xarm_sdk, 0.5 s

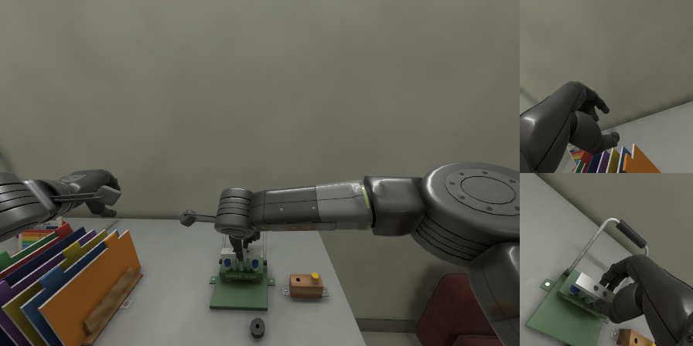R 553 65 116, -1 -1 -100, 100 -1 -1, 17, tips 15 31 124, 24 63 125, 5 63 125, -10 43 56, -22 42 51. L 544 366 274, 53 17 -83, -79 -24 -56, 22, tips 15 -21 124, 15 -72 126, 6 -43 74, -10 -40 66, -21 -39 60. Base. Camera 186 5 488, 93 2 -36, 2 -100 0
right.set_servo_cartesian([553.4, 65.4, 115.8, -179.5, 0.4, 89.4])
right.set_gripper_position(151)
right.move_thumb(14.5, 31.3, 123.9)
right.move_index(23.7, 63.2, 125.0)
right.move_middle(5.2, 63.5, 124.8)
right.move_ring(-10.4, 43.1, 55.9)
right.move_little(-22.1, 41.7, 50.7)
left.set_servo_cartesian([543.9, 365.7, 273.6, -146.0, 0.3, -73.2])
left.set_gripper_position(191)
left.move_thumb(14.8, -21.3, 124.2)
left.move_index(15.1, -72.1, 125.5)
left.move_middle(6.2, -43.5, 73.8)
left.move_ring(-9.6, -39.9, 66.1)
left.move_little(-21.3, -39.1, 59.6)
base.move(0.0, 0.0, 0.0)

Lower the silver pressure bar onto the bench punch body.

right.set_servo_cartesian([553.1, 65.9, 105.3, -180.5, 0.9, 89.4])
right.set_gripper_position(22)
right.move_thumb(15.9, 47.2, 119.0)
right.move_index(22.6, 55.4, 122.5)
right.move_middle(5.0, 56.7, 122.0)
right.move_ring(-10.8, 42.6, 55.7)
right.move_little(-21.3, 40.9, 51.3)
left.set_servo_cartesian([543.8, 365.8, 273.6, -146.0, 0.3, -73.2])
left.set_gripper_position(194)
left.move_thumb(14.9, -21.0, 124.9)
left.move_index(14.9, -72.5, 125.5)
left.move_middle(6.2, -43.5, 73.9)
left.move_ring(-9.7, -39.9, 66.2)
left.move_little(-21.1, -38.3, 59.0)
